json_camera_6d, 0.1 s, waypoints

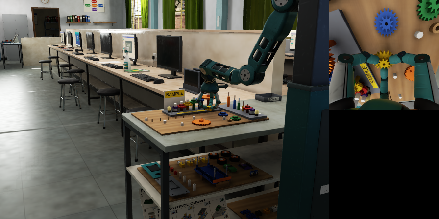R 238 -4 1779, 0 97 24, -33 23 -92, 25, tips 0 -21 135, 18 10 136, -18 10 135. Base. Camera 1241, 0 -97 -24
{"arm": {"position": [0.238, -0.004, 1.779], "rotation": [0.944, 0.079, -0.319, -0.329, 0.228, -0.916], "gripper": 0.025, "thumb": [0.000, -0.021, 0.135], "index": [0.018, 0.010, 0.136], "middle": [-0.018, 0.010, 0.135]}, "base": [0.000, 0.000, 0.000]}

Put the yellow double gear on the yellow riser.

{"arm": {"position": [0.294, -0.028, 1.788], "rotation": [0.841, 0.124, -0.526, -0.540, 0.204, -0.816], "gripper": 0.010, "thumb": [0.000, -0.018, 0.134], "index": [0.012, 0.007, 0.133], "middle": [-0.012, 0.007, 0.132]}, "base": [0.000, 0.000, 0.000]}
